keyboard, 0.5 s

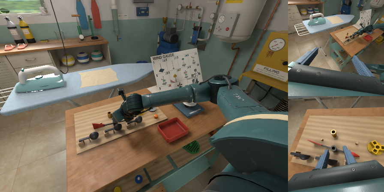R -128 454 456, -46 77 45, 69 -1 72, 44. L -514 143 -31, 18 53 83, 96 9 -27, 110. Base. Head -35 36. Camera 534, 0 58 81, 100 0 0

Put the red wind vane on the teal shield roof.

R> a9 f2 s3 q1
